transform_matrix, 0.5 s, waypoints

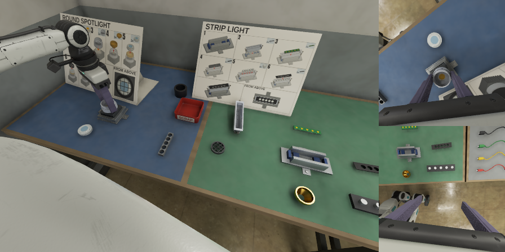R 351 -420 256, 0 0 -100, 0 -100 0, 128. L 413 539 54, 0 0 -100, 27 96 0, 56. Base. Head 28 50. Camera 138 36 496, 57 30 -77, 47 -88 0
right matrix: 1.000 -0.001 -0.001 0.351 -0.001 -1.000 0.001 -0.420 -0.001 -0.001 -1.000 0.256; gripper: 0.128
left matrix: -0.963 0.270 -0.001 0.413 0.270 0.963 -0.001 0.539 0.000 -0.001 -1.000 0.054; gripper: 0.056
base: 0.000 0.000 0.000
head: 0.487 0.873

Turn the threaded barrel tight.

left matrix: -0.725 0.688 -0.001 0.413 0.688 0.725 0.000 0.540 0.001 -0.001 -1.000 0.054; gripper: 0.047
